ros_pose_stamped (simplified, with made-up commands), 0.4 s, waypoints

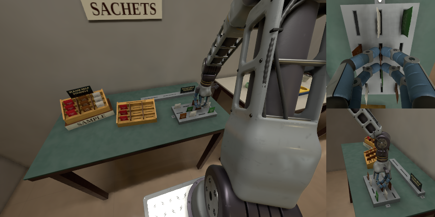R 760 -205 67, 0 0 -100, -100 0 0, 1, tips 19 -9 146, 18 8 147, -18 8 147, -18 -8 147. Camera 306 168 527, 71 -20 -68, -27 -96 0
pose: {position: {x: 0.7595, y: -0.2051, z: 0.0670}, orientation: {x: -0.707, y: 0.707, z: -0.001, w: 0.001}}
gripper: {position: 0.0008}
thumb: {thumb_x: 0.0186, thumb_y: -0.0086, thumb_z: 0.1465}
index: {index_x: 0.0184, index_y: 0.0082, index_z: 0.1469}
middle: {middle_x: -0.0184, middle_y: 0.0077, middle_z: 0.1472}
ring: {ring_x: -0.0184, ring_y: -0.0079, ring_z: 0.1471}

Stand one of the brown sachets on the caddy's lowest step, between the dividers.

pose: {position: {x: 0.7586, y: -0.2049, z: 0.0940}, orientation: {x: -0.707, y: 0.707, z: -0.001, w: 0.001}}
gripper: {position: 0.0001}
thumb: {thumb_x: 0.0186, thumb_y: -0.0030, thumb_z: 0.1439}
index: {index_x: 0.0184, index_y: -0.0013, index_z: 0.1423}
middle: {middle_x: -0.0184, middle_y: -0.0025, middle_z: 0.1422}
ring: {ring_x: -0.0184, ring_y: 0.0024, ring_z: 0.1420}
